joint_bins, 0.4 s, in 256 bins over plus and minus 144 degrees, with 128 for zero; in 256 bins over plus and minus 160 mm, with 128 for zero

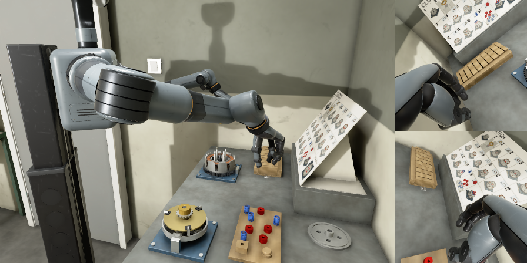R joints 38 86 -53 119 60 -42 35, 571 -280 189, 0 0 -100, 94 34 1, 38, tips 17 19 123, 26 73 125, 6 74 124, -13 40 67. L joints 29 54 -23 104 59 -68 4, 625 255 204, 0 1 -100, -86 51 0, 13, tips 17 -32 124, 25 -62 124, 6 -61 124, -13 -40 66. Torso joints 714. Base. Camera 194 -963 524, 22 93 -30, 97 -23 -1

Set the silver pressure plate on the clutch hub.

132 120 125 107 134 130 120 101 128 128 129 128 129 128 128 128 129 128 128 129 128 128 128 128 128 128 128 34 128 128 128 128 128 128 128 128 128 128 128 128 128 128 128 128
